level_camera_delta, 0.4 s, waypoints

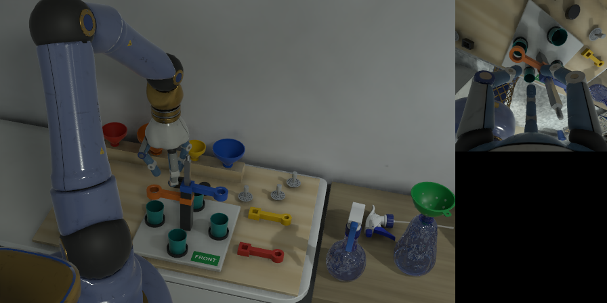R -78 966 1143, 4 100 -1, 98 -4 -21, 37, tips 0 -26 146, 23 13 146, -23 14 147. Base. Camera 1140, 3 62 78, 100 -5 0

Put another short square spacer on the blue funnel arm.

R410540480500447502503t500498501i501501501m499500500 B500500500
